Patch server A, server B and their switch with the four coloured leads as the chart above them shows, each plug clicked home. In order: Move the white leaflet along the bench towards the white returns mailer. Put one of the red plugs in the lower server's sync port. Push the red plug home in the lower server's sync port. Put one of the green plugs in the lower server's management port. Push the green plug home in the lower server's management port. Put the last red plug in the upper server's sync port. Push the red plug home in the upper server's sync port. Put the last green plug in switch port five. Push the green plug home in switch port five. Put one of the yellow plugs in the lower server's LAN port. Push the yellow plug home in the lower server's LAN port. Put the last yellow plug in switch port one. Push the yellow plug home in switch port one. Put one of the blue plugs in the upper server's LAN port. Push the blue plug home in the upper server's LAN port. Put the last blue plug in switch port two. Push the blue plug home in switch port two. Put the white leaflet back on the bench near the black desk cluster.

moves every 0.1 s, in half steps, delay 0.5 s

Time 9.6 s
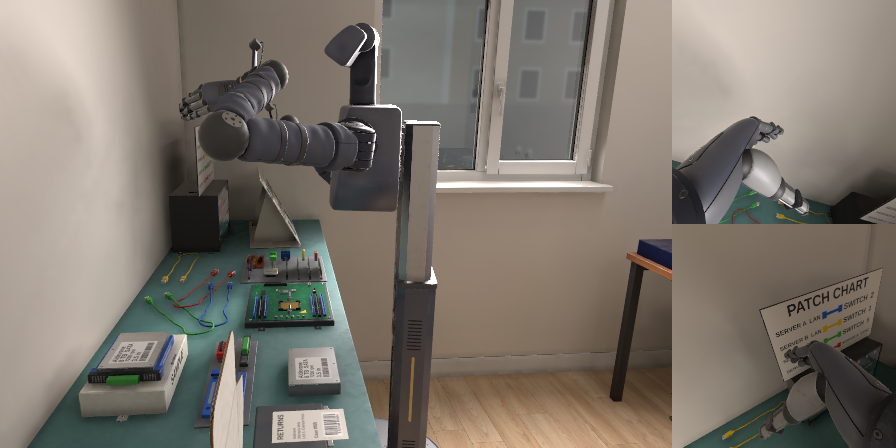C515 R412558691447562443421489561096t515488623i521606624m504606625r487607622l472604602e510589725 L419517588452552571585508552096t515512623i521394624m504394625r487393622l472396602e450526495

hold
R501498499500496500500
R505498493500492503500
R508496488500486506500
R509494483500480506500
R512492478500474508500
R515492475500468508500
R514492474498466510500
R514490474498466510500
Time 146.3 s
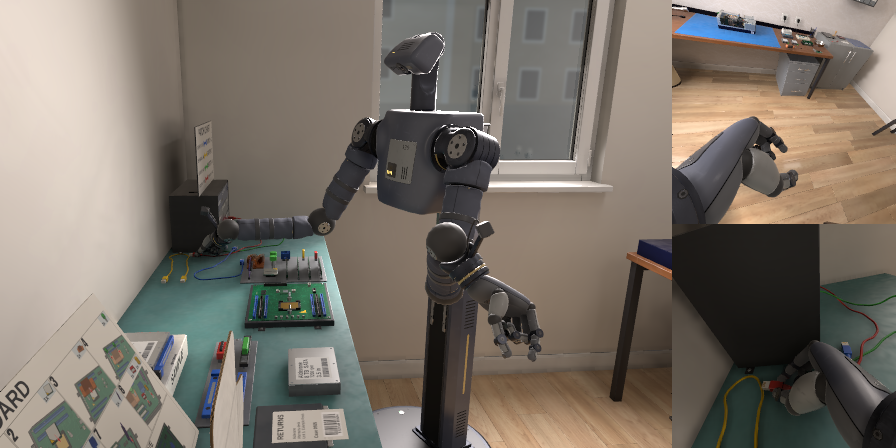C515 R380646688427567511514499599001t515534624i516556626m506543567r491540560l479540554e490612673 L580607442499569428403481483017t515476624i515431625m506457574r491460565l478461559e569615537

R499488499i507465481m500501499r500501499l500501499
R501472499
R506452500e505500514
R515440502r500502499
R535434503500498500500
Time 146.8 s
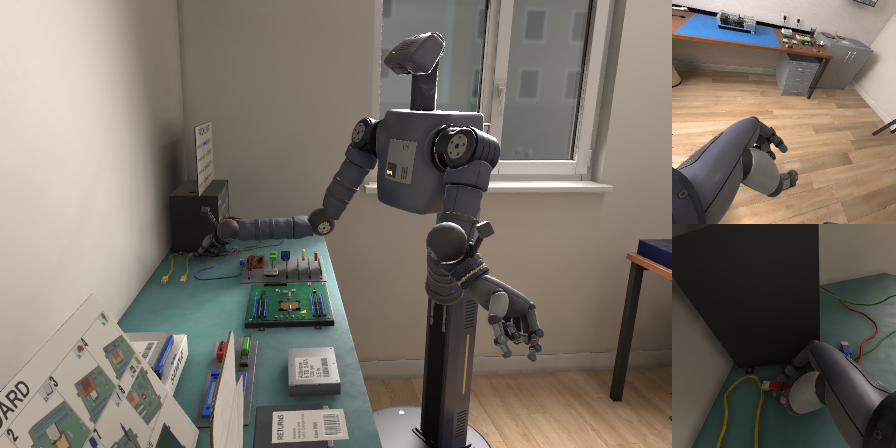C515 R380646687427567511515499599001t515534624i516556626m506544564r490541557l479541552e490612673 L580607442499569428403481483017t515476624i515431625m506457574r491460565l478461559e569615537

R557438502500496500500
R571444503500494500500
R575448505
R576454512500496500500e557512535
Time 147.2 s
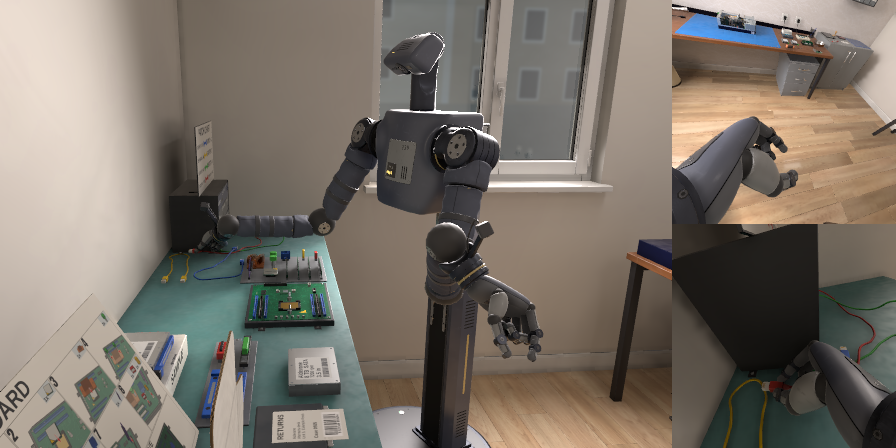C515 R381638687427567511515499599001t514534624i516556626m506545563r490542556l478542551e491612675 L580607442499569428403481483017t515476624i515431625m506457574r491460565l478461559e569615537

R576458520500494500500e558508542
R574460533500494500500e559506544
R570462544500496500500e559502544
R564468555500496500500e559496546
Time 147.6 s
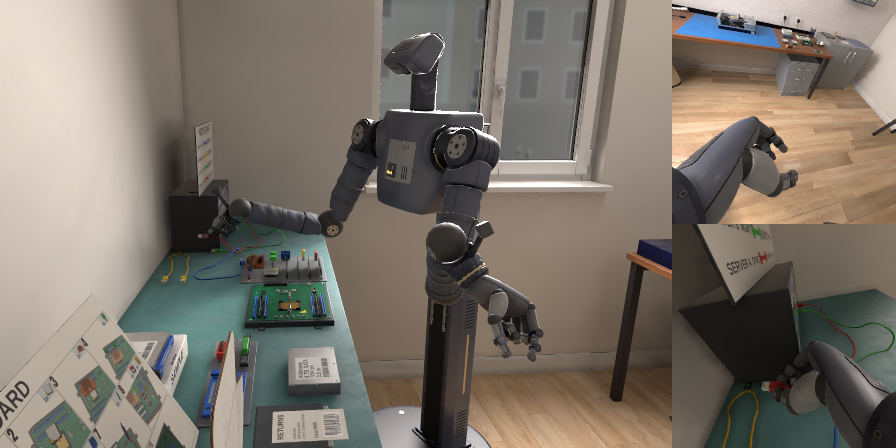C515 R394625687426567509511500599001t514534624i516556626m506545563r490543556l478542551e502616680 L580607442499569428403481483017t515476624i515431625m506457574r491460565l478461559e569615537

R554474565500496500500e559490549
R542478575500494500500e554484550
R530482583501494499500e549482550
R517486587501496499500e538480547
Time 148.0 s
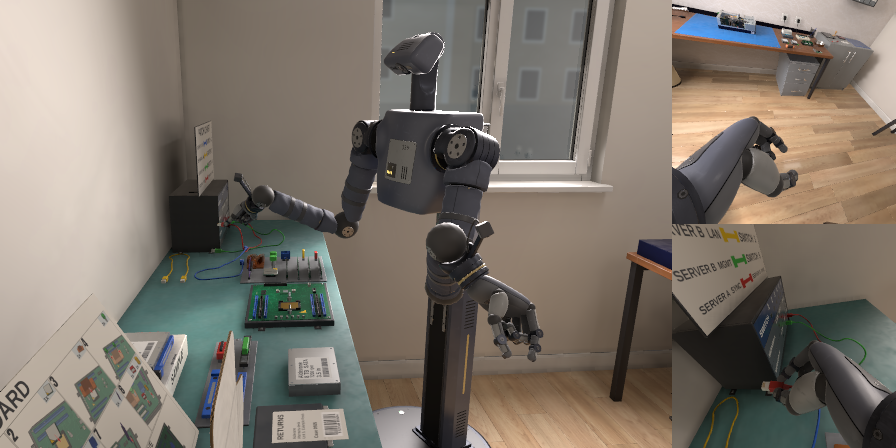C515 R410616693426567506508500600001t514534624i516556626m506545563r490543556l478542551e515618689 L580607442499569428403481483017t515476624i515431625m506457574r491460565l478461559e569615537

R506490589500496500500e528478545
R496494590500496500500e519476542
R490494590500496500500e511476542
R486496591500496500500e505476538
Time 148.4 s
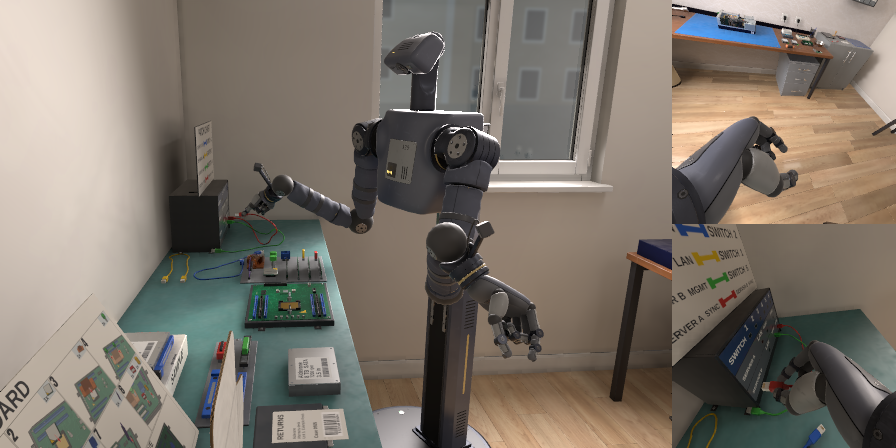C515 R421611705426567503504500600001t514534624i516556626m506545563r490543556l478542551e525616697 L580607442499569428403481483017t515476624i515431625m506457574r491460565l478461559e569615537

R483496591500496500500e501474537
R485496590501496499500e498472537
R485496590503496500500e494472535
R483496588501496501500e493472534
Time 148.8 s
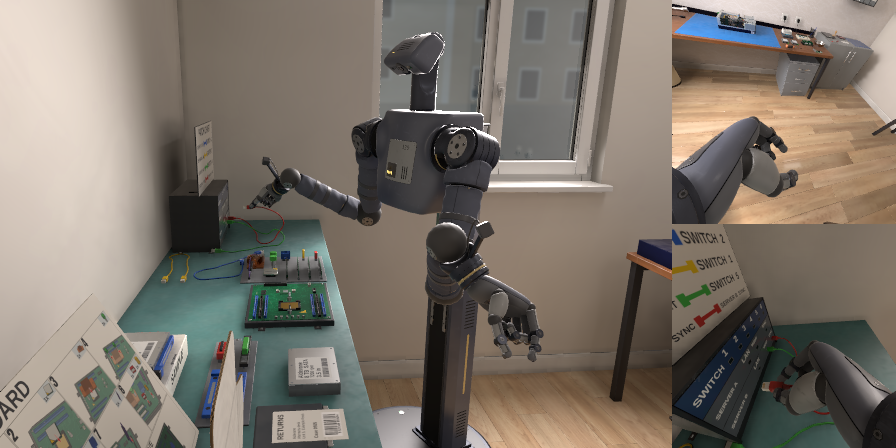C515 R423608727426568500500500600001t514534624i516556626m506545563r490543556l478542551e532609709 L580607442499569428403481483017t515476624i515431625m506457574r491460565l478461559e569615537

R483496588500494500500
R481500588500494500500
R476506587500496500500
R466516578500496500500e465470527
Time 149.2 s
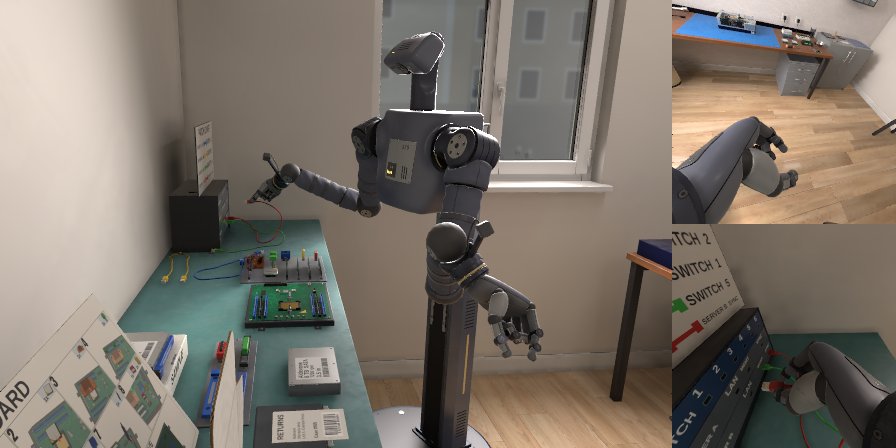C515 R420608744427568497496500600001t514534624i516556626m506545563r490543556l478542551e532605716 L580607442499569428403481483017t515476624i515431625m506457574r491460565l478461559e569615537

R455528563e455470522
R452538536501498499500e451484509
R453540511
R461536495
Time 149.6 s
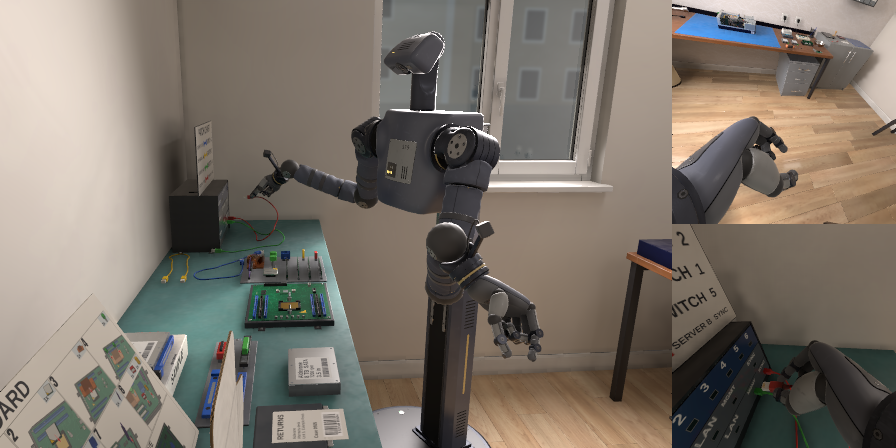C515 R415607766427568494491500600001t514534624i516556626m506545563r490543556l478542551e528597725 L580607442499569428403481483017t515476624i515431625m506457574r491460565l478461559e569615537

R471526494
R480518496
R489512497
R494508497
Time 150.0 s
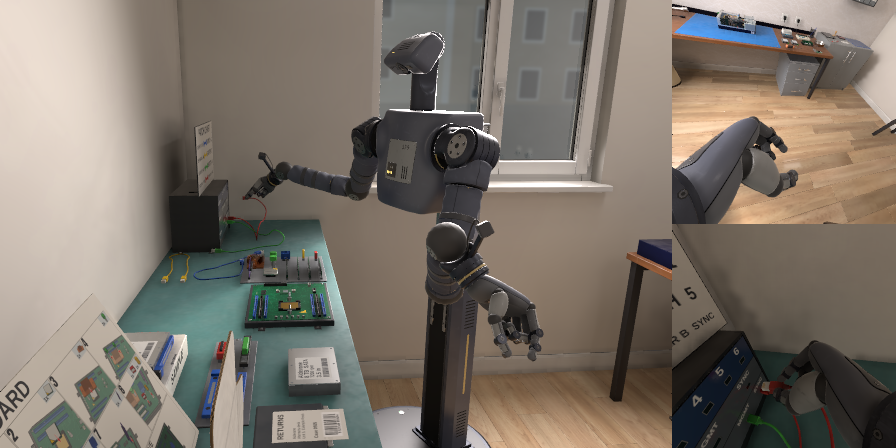C515 R407613777427568492489500599001t514534624i516556626m506545563r490543556l478542551e520592728 L580607442499569428403481483017t515476624i515431625m506457574r491460565l478461559e569615537

R497504500
hold
hold
hold
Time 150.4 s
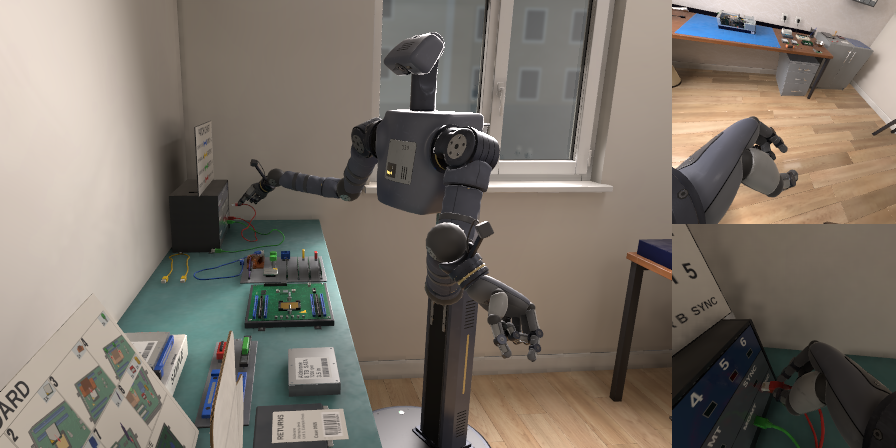C515 R400619777427568492489499599001t514534624i516556626m506545563r490543556l478542551e513593726 L580607442499569428403481483017t515476624i515431625m506457574r491460565l478461559e569615537

R500500500500502500500
R499500499499506501500
R497500497497510500500
R497500497497512500500
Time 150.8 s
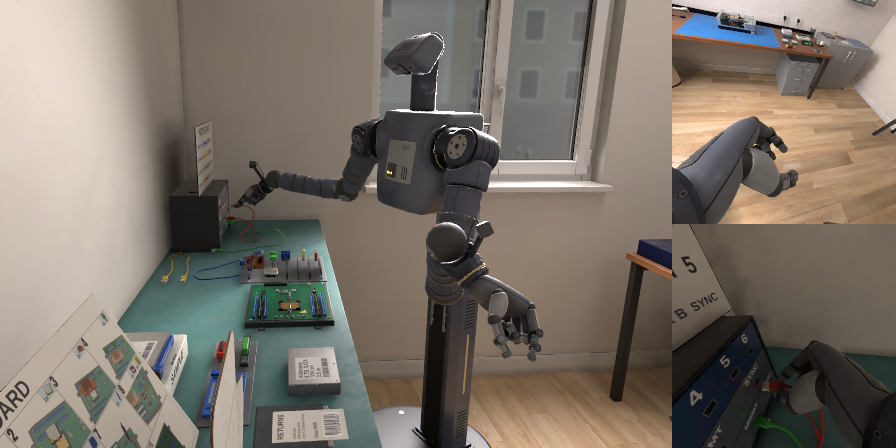C515 R399620777427568492489499599001t514534624i516556626m506545563r490543556l478542551e512593725 L580607442499569428403481483017t515476624i515431625m506457574r491460565l478461559e569615537

R497500497497512500500
R499500499497512500500
R497500500497512500500
R497500500497508500500
R499500499499506499500
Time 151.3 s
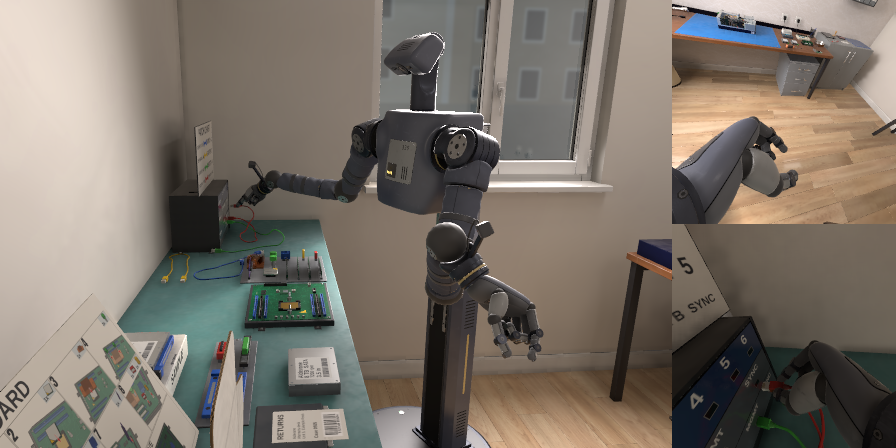C515 R399620777427568495494501600001t514534624i516556626m506545563r490543556l478542551e510595723 L580607442499569428403481483017t515476624i515431625m506457574r491460565l478461559e569615537

hold
R500500500500502500500
hold
hold
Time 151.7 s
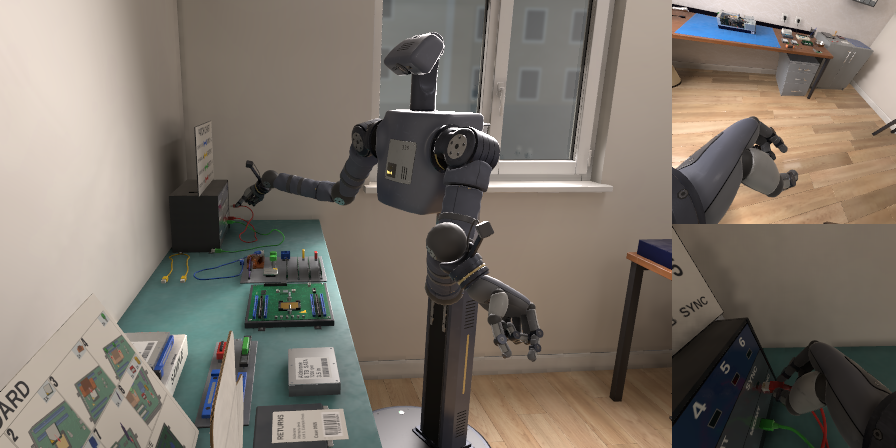C515 R398620776426568500503503600001t514534624i516556626m506545563r490543556l478542551e508596721 L580607442499569428403481483017t515476624i515431625m506457574r491460565l478461559e569615537

hold
hold
R496498498
R493496498501502499500
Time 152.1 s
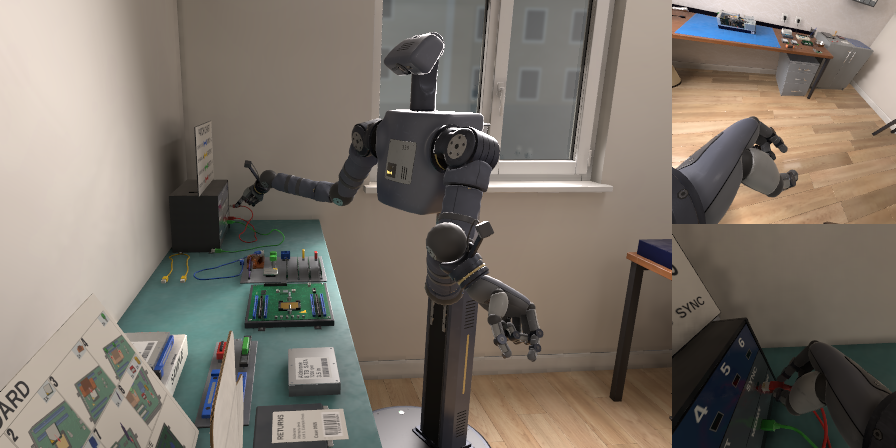C515 R398620776427568502506503600001t514534624i516556626m506545563r490543556l478542551e507596721 L580607442499569428403481483017t515476624i515431625m506457574r491460565l478461559e569615537

R493496498
R493500498
R494500500
R494500500
R494500500
R493500498
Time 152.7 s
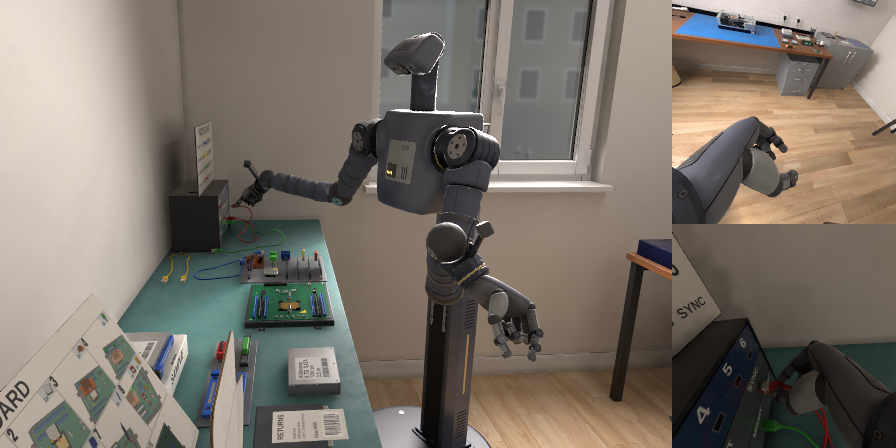C515 R398620776427568503506503600001t514534624i516556626m506545563r490543556l478542551e506596720 L580607442499569428403481483017t515476624i515431625m506457574r491460565l478461559e569615537

R493498498
R493500498
hold
hold
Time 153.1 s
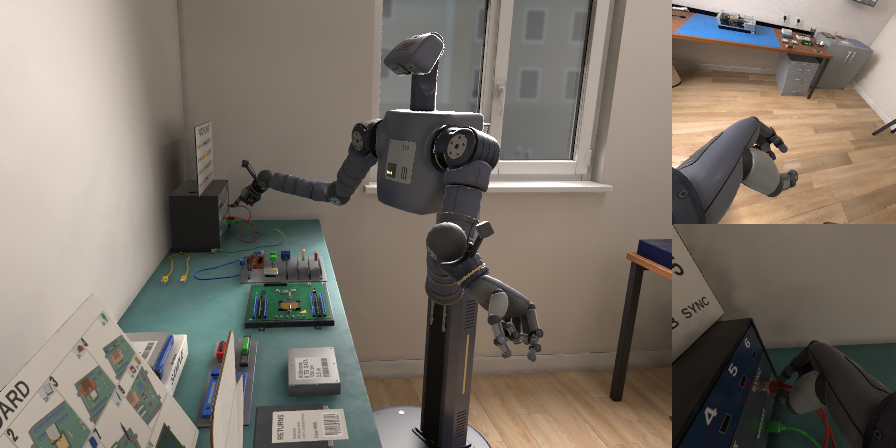C515 R396620776427569503507503600001t514534624i516556626m506545563r490543556l478542551e504596720 L580607442499569428403481483017t515476624i515431625m506457574r491460565l478461559e569615537

R496500498
hold
hold
R493500498
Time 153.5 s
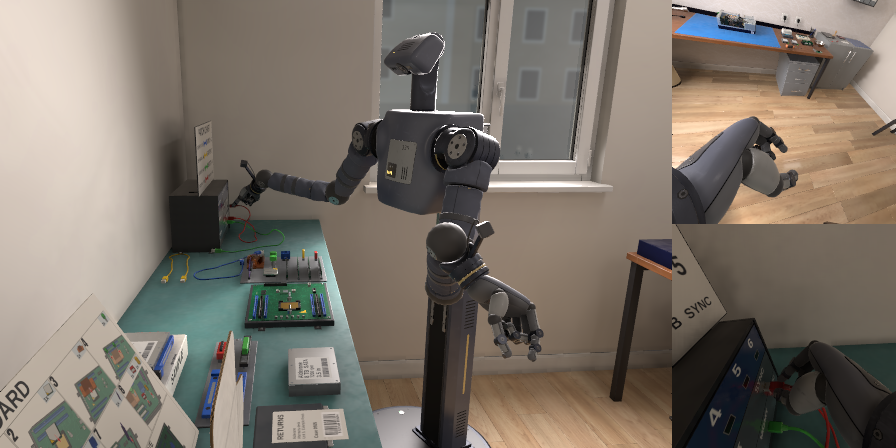C515 R395620776427569503507503600001t513534624i516556626m506545563r490543556l478542551e503595720 L580607442499569428403481483017t515476624i515431625m506457574r491460565l478461559e569615537

R489500497
R487500495
R485502495
R482502495
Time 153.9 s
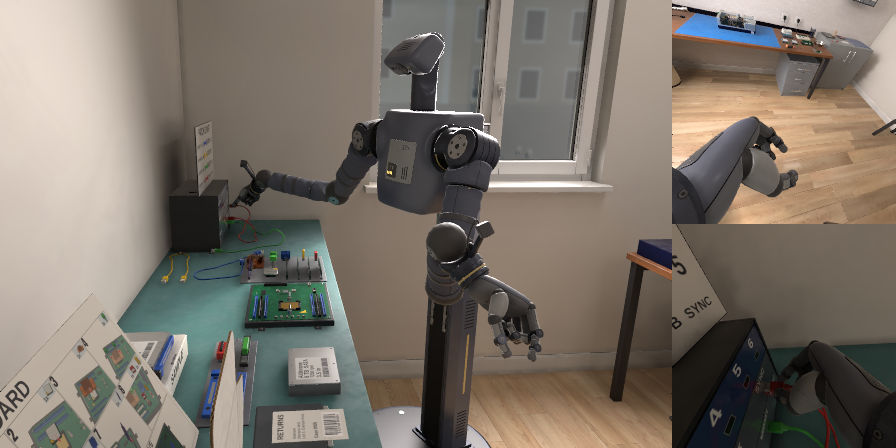C515 R395620776427569503507503600001t513534624i516556626m506545563r490543556l478542551e503595720 L580607442499569428403481483017t515476624i515431625m506457574r491460565l478461559e569615537

R480502493t508533485e490492501
R483502494
R482502492
R478502491 L497500500
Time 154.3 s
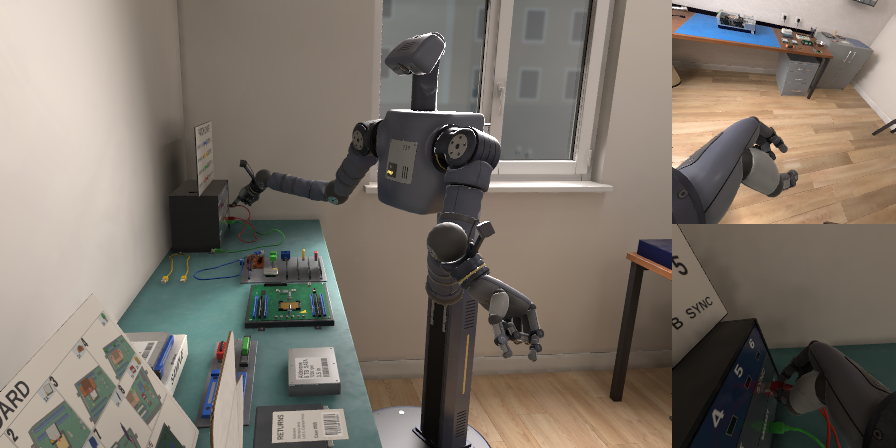C515 R394620776427569503507503600001t512535624i516557626m506545563r490543556l478542551e502595720 L581607442499569428403481483017t515476624i515431625m506457574r491460565l478461559e569615537

R475502490
hold
Rt509531485
hold
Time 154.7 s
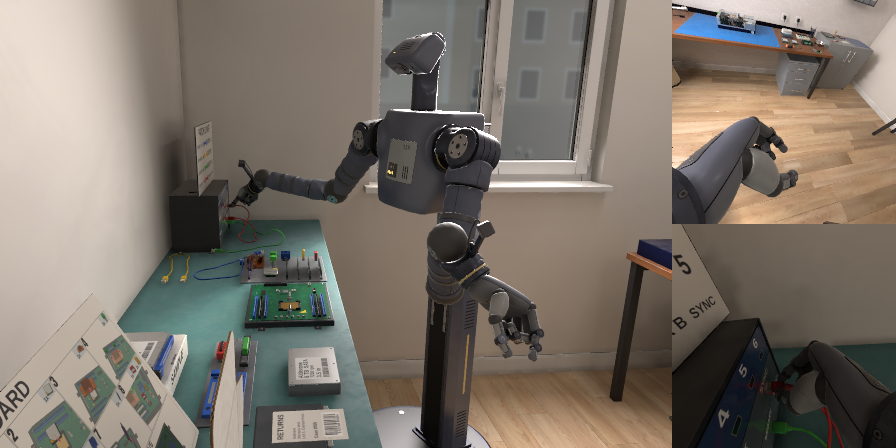C515 R393620776428569503507503600000t512536624i516557626m506545563r490543556l478542551e501594720 L581607442499569428403481483017t515476624i515431625m506457574r491460565l478461559e569615537

hold
R485504495t505516494i503480492
R490504498t500499500i500499500
R496504501t501498501i500501500 L492500500
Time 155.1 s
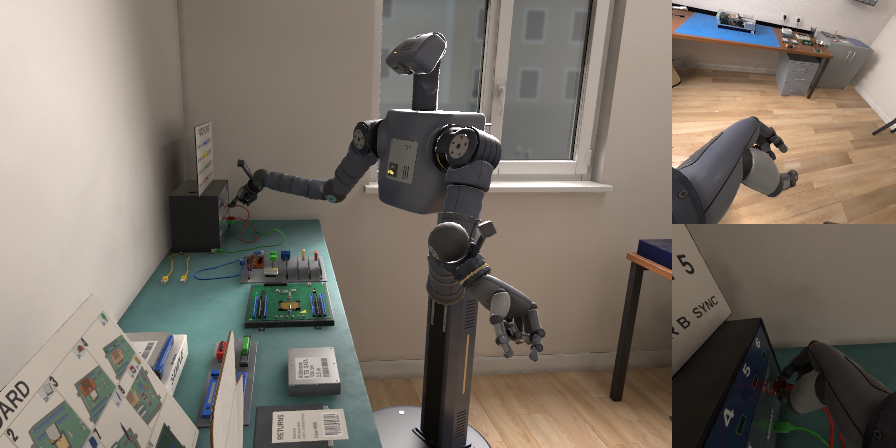C515 R392619775428569504508503600000t509538623i516558627m506545563r490543556l478542551e500594720 L581607442499569428403480483017t515476624i515431625m506457574r491460565l478461559e569615537

R500506503t501496501i500501500
R503504503t501496500i500502499
R506500503t502492500i499508499m500500502r500499502l500499501 L500500500
R507498505t504488501i500513498m500499505r500496504l501498505 L500500500
R504500502t505492501i500509499m500499504r500499505l500499503
R506502497i500503500m500499507r500499503l501498505
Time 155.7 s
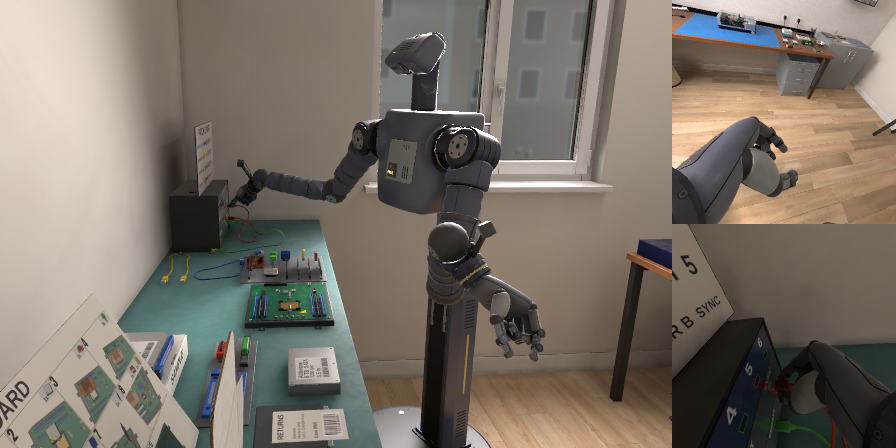C515 R392620775427569503506503600003t508535623i515561627m506545563r490543556l478542551e500594720 L581607442499569428403481483017t515476624i515431625m506457574r491460565l478461559e569615537

R510504496i500499500m500500506r500501504l500499504
R512502495m500500506
R510500493m500500502r500501503 L504500499
R510502493t501500500i500499500m500500502r500500502l501500501
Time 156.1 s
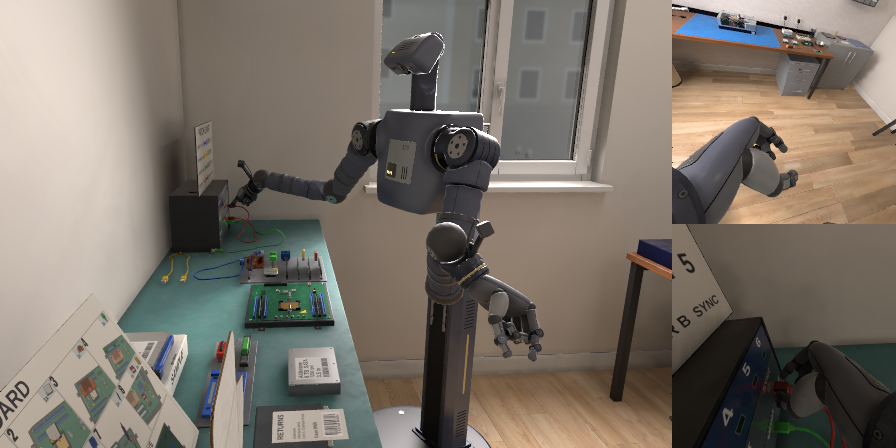C515 R393620776427568503506503600016t512526624i515570626m506544566r490541559l479540554e501594720 L580607442499569428403481483017t515476624i515431625m506457574r491460565l478461559e569615537

R512502495l501500501
R513502496r500499501
R511502498r500499501
R507502499
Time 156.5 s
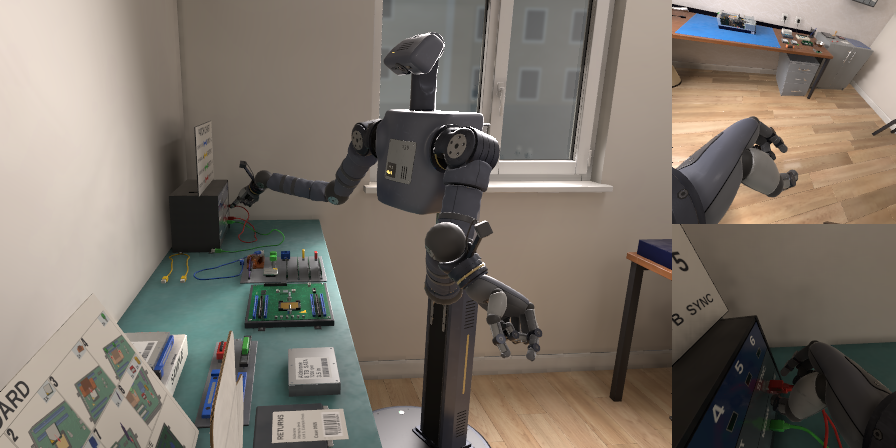C515 R395620775427569503507503600018t514524624i515571625m507543573r490541563l478539558e504596720 L580607442499569428403481483017t515476624i515431625m506457574r491460565l478461559e568615537

Rr500499501
hold
hold
Rt500504500i500495500
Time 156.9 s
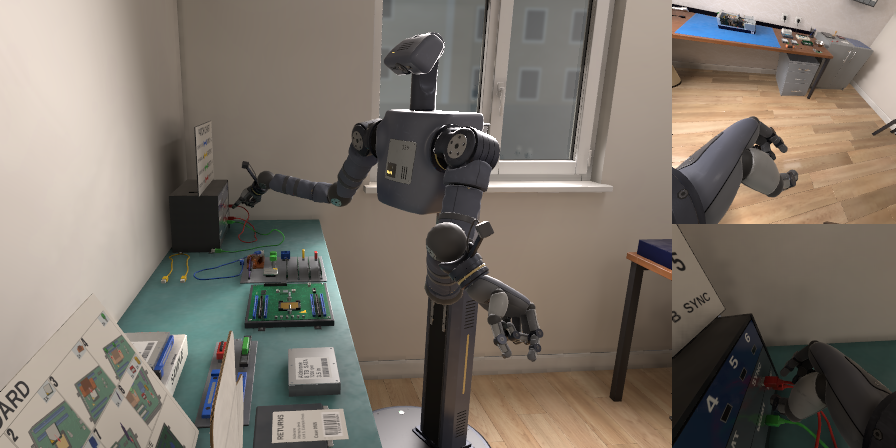C515 R397621774427568503507503600018t515524624i515570625m507543574r490541565l479539559e506597719 L580607442499569428403481483017t515476624i515431625m506457574r491460565l478461559e569615537

R501500499
Rt500504500i500495500
Rt500504500i500494500
Ri500495500
Rt500503500i501494500
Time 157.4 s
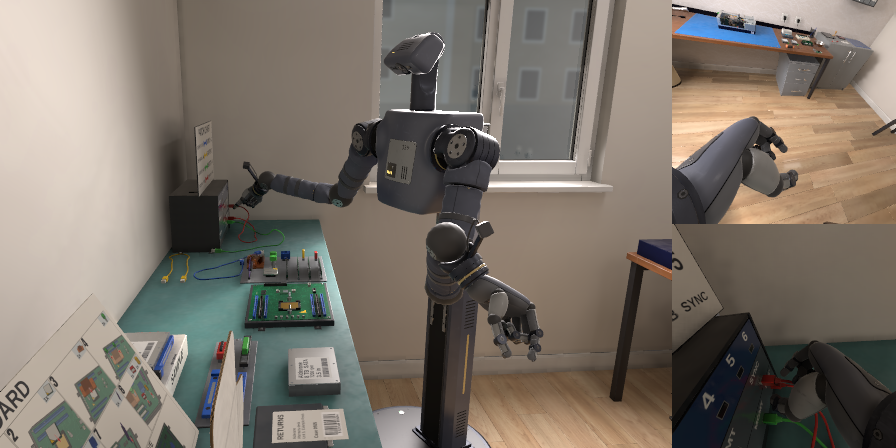C515 R398621774427569503507503600017t515525624i515569626m507543574r490540566l479539559e507597719 L580607442499569428403481483017t515476624i515431625m506457574r491460565l478461559e569615537

Rt500503500i501493499
Rt500504500
Rt500504500i501494500
Rt500504500
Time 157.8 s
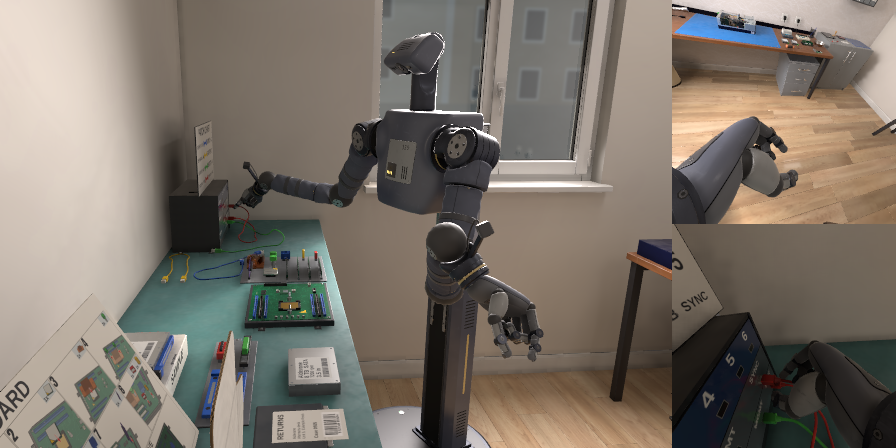C515 R398621774427569503507503600008t515530624i515563626m507543574r490540566l479539559e507597719 L580607442499569428403481483017t515476624i515431625m506457574r491460565l478461559e569615537

Rt500504500i501493499
Rt500504500i501491498
R497500497499500499500t499504500i500496499
R498498491t499504500i500496499
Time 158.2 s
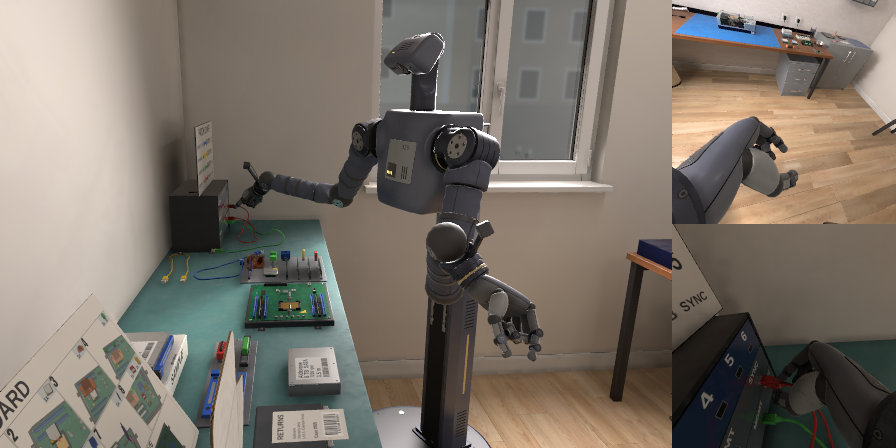C515 R398621774427569503507503600003t515534624i516559626m507543574r490540566l479539559e507597719 L580607442499569428403481483017t515476624i515431625m506457574r491460565l478461559e569615537

R496498487t499504500
R493500487t500504500
R489500491t500505500
R486502494t500505500
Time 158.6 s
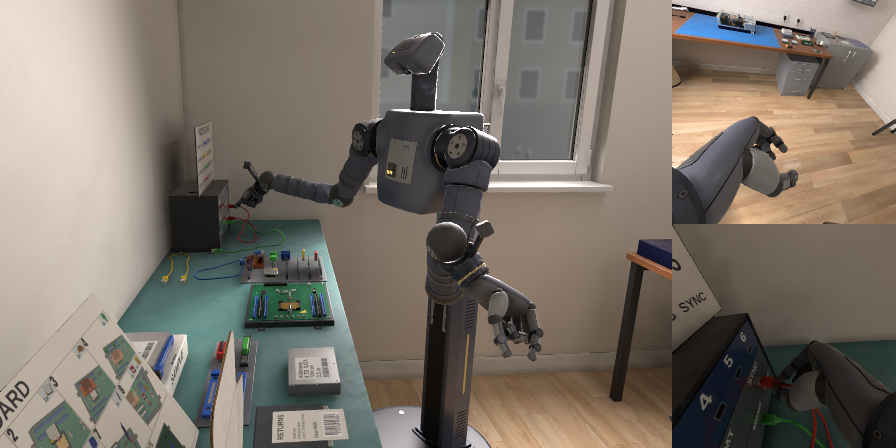C515 R398621774427569503507503600000t515538624i516557627m507543574r490540566l479539559e507597719 L580607442499569428403481483017t515476624i515431625m506457574r491460565l478461559e569615537

R483502494
R483502494t501502499i502490497
R483500494t503513494i504478492m500500498r500501498l500500499
R480500493t504524487i506466484m500500497r500500497l500500497e489492502
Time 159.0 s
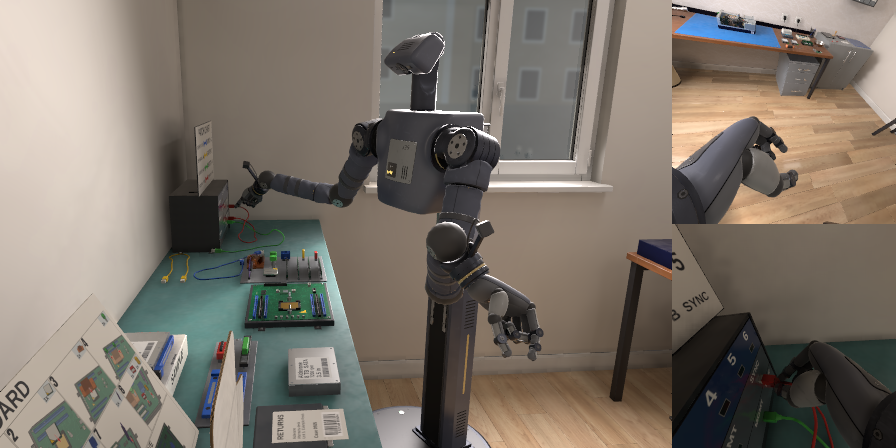C515 R398621773428569503507503600000t515542624i515561627m507543574r490540566l479539559e507598719 L580607442499569428403481483017t515476624i515431625m506457574r491460565l478461559e569615537

R476500492t505530483i508461480m500500497
R472498490m500500497r500500497 L496502498
R469498487500498503500i508462480m500500497r500500497l501501498 L496502498
Rm500500497l501501498
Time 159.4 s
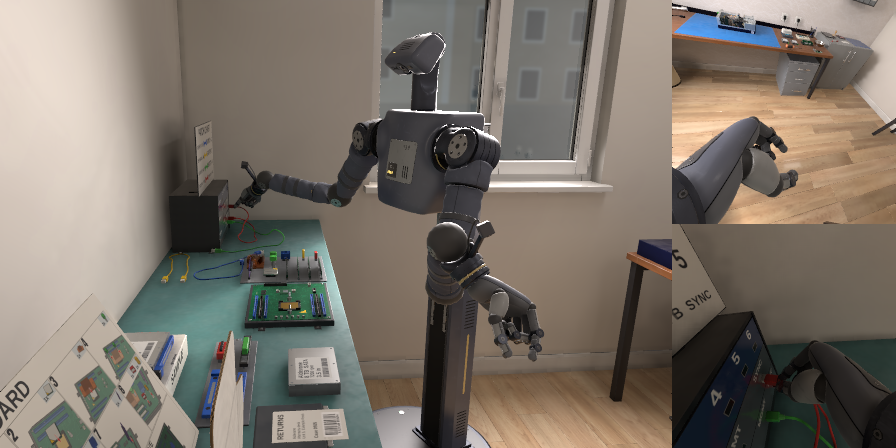C515 R397621773428569503508503600000t514546624i515559627m507543574r490540566l479539559e505597719 L581607442499569428403481483017t515476624i515431625m506457574r491460565l478461559e569615537

R474500489t505526485m500500497r500500497l501501498
Ri508461479m500500497l500500498 L496502498
Rm500500497r500500497l500500498
R479502489t505525486
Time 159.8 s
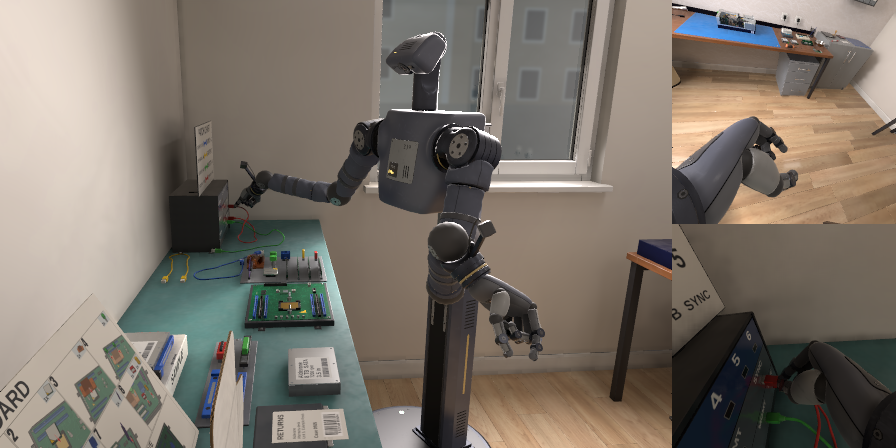C515 R396621773428570504509503600000t514549623i516558627m507543571r490540562l479539556e504596719 L581607442498569428403480483017t515476624i515431625m506457574r491460565l478461559e569615537

R483502491t504514492i506472487m500500501r499500500l500500501 L492502497
R490502495t502492500i502493496m500500502r499500504l500499504
R496502498t501477502i500508498m500500507r500500504l500499503 L492502497
R500502500t501474503i500511499r500502505
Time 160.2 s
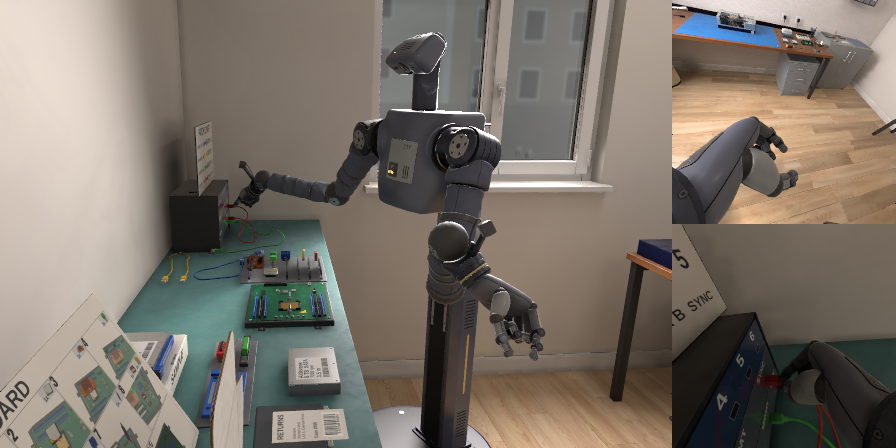C515 R395621773428569504509503600000t514550622i515559627m507544567r491540559l479540554e503596719 L581607442499569428403480483017t515476624i515431625m506457574r491460565l478461559e569615537

Rt500473503i499512499m500500505r500501504l500500502
R501500501t500489501i499509500 L497500500
R503500506t500498500i499507500 L496498501
Rt500503500i500502500r500499501l500500502
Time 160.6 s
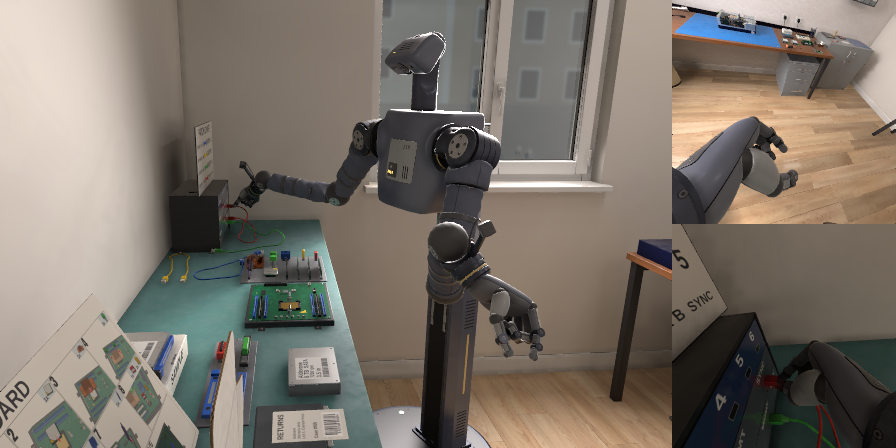C515 R395621774428569504508503600000t515548621i516559626m507544568r490540561l479540555e503596719 L581607442499569428403481483017t515476624i515431625m506457574r491460565l478461559e569615538

R504498502i500498500
R511488498i500496500
R521478497l501500501
R537464496 L503500500
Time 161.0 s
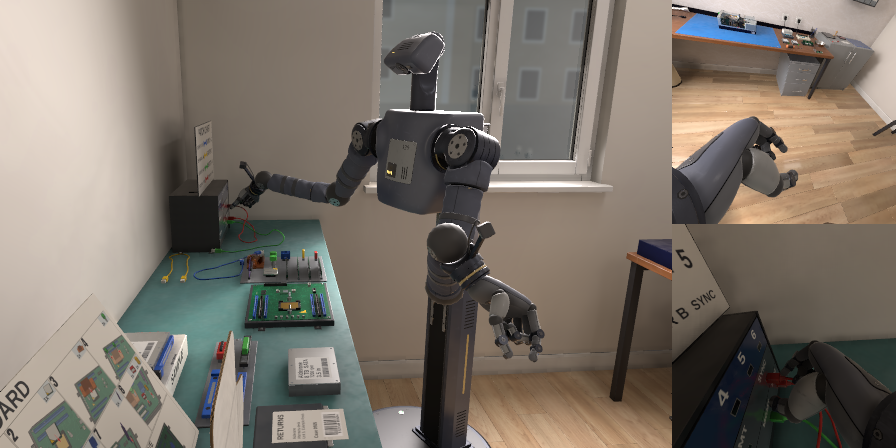C515 R395621773427569503507503600021t515522624i515572625m507544574r490541565l478539558e504596719 L580607442499569428403481483017t515476624i515431625m506457574r491460565l478461559e569615537

R549456491e546502515 L506500500
R552452471501498499500
R548456445501494499500
R534476422
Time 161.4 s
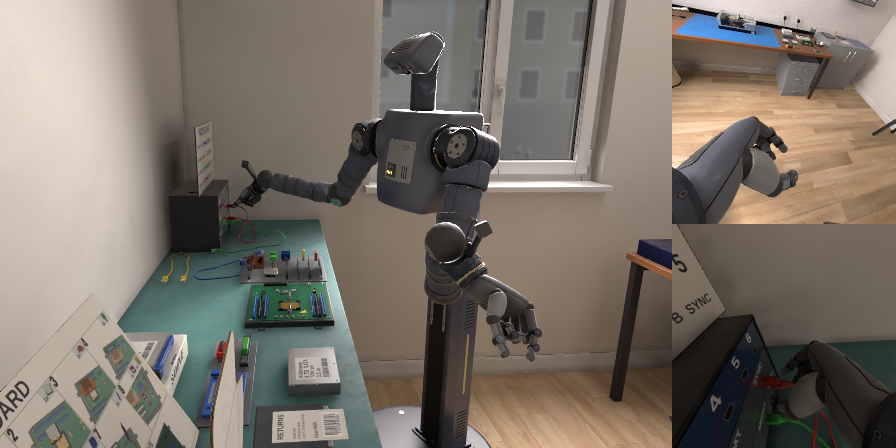C515 R398618774427569503507503600017t515525624i515570625m507544574r490540566l478539559e507597720 L580607442499569428403481483017t515476624i515431625m506457574r491460565l478461559e568615537

R517496406500494497500e523522481
R506510400500494497500e515522481
R504516401501494499500e511524476
R504520401501494499500e508524471
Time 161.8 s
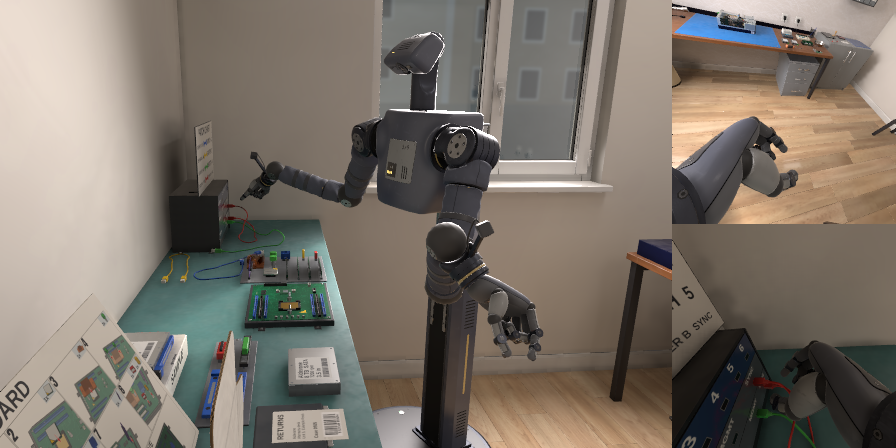C515 R408610769428569503506503600017t515525624i515569625m507544574r490540566l479539560e515598722 L580607442499569428403481483017t515476624i515431625m506457574r491460565l478461559e569615538

R506524403500494497500e507522469
R504526404499494499500e506524468
R504530407500494500500e506524468
R504534407501494499500e506522465
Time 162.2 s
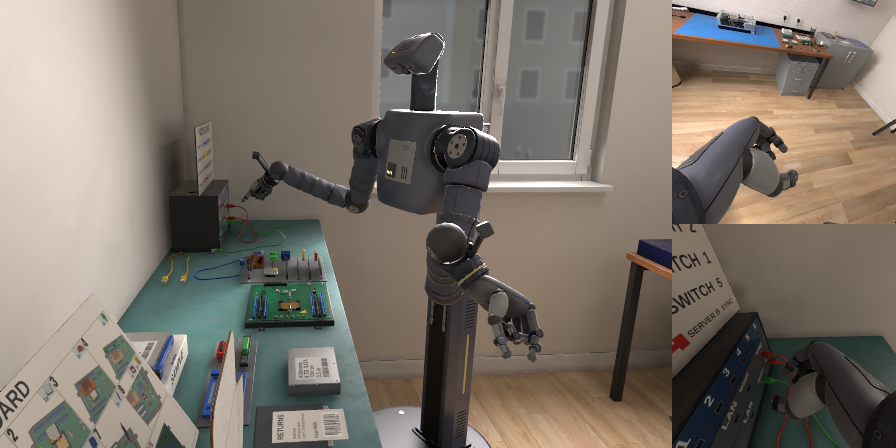C515 R412610746429570500502502600017t515525624i515569625m507544574r490540566l479539560e521604716 L580607442499569428403481483017t515476624i515431625m506457574r491460565l478461559e569615537

R504536407501494499500e504522463
R504540410501494499500e503522462
R504544415500494497500e503520462
R499548431499494499500e503516465
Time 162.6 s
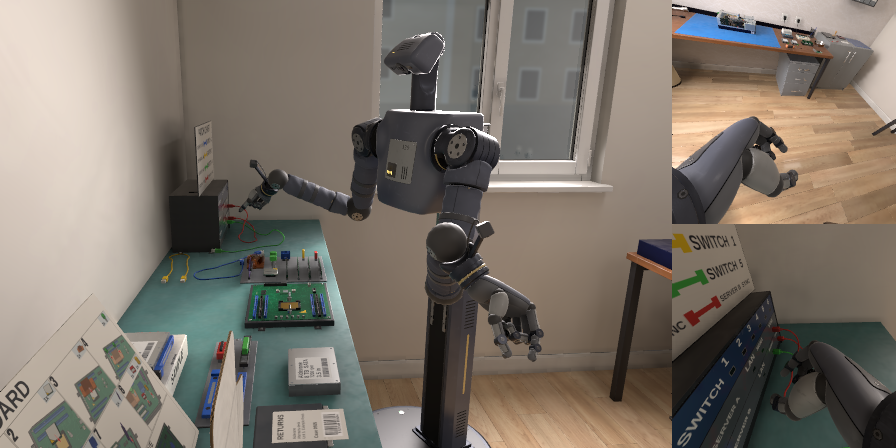C515 R412614728429571498498501600017t515525624i515569625m507544574r490540566l479539560e522608711 L580607442499569428403481483017t515476624i515431625m506457574r491460565l478461559e569615537

R494550449500496500500e501514472
R490546474
R487538495
R488526505
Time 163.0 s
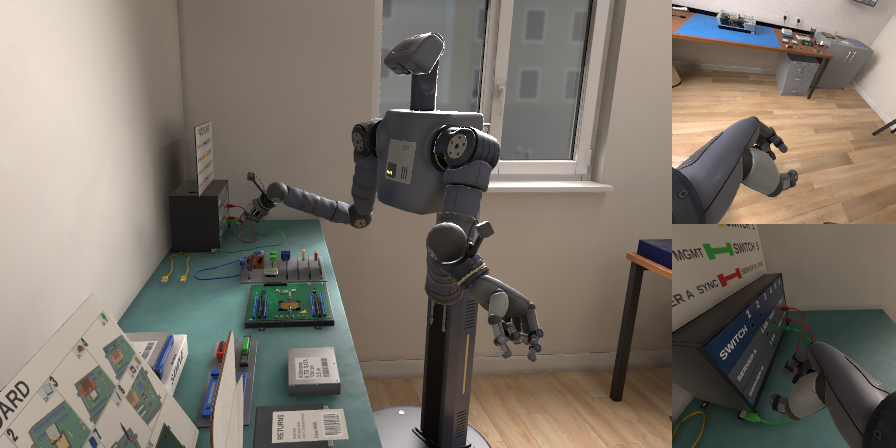C515 R413623707430572496494500600017t515525624i515569625m507544574r490540566l479539560e523613703 L580607442499569428403481483017t515476624i515431625m506457574r491460565l478461559e569615537

R493518504
R496510501
R499504501
hold
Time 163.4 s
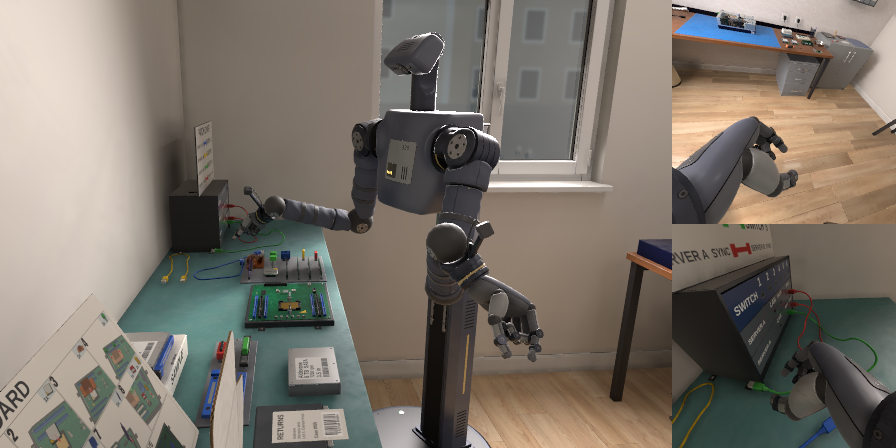C515 R411634698431572495492500600017t515525624i515569625m507544574r490540566l479539560e523616696 L580607442499569428403481483017t515476624i515431625m506457574r491460565l478461559e569615537

hold
R496502498500506500500
R489502494500512500500
R481502491500518500500
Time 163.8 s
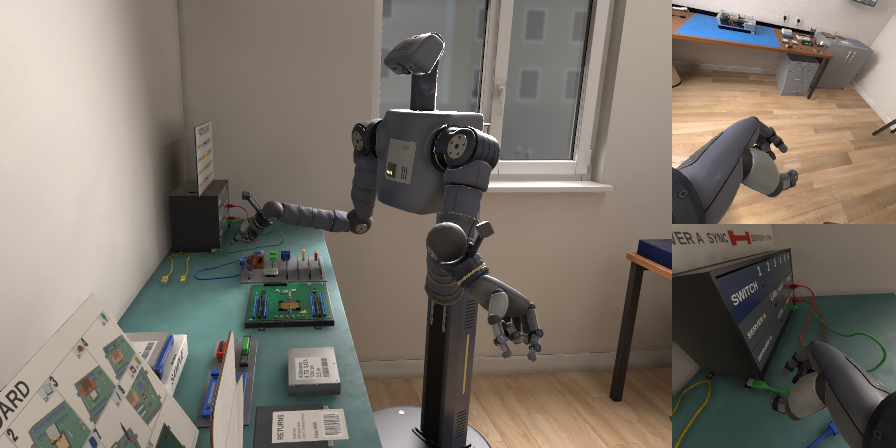C515 R410636699431572494492500600017t515525624i515569625m507544574r490540566l479539560e523616695 L580607442499569428403481483017t515476624i515431625m506457574r491460565l478461559e569615537

R476504489500524500500
R471506486500530500500e443502449
R468506483500534500500
R467504484500536500500
R467504482499534499500
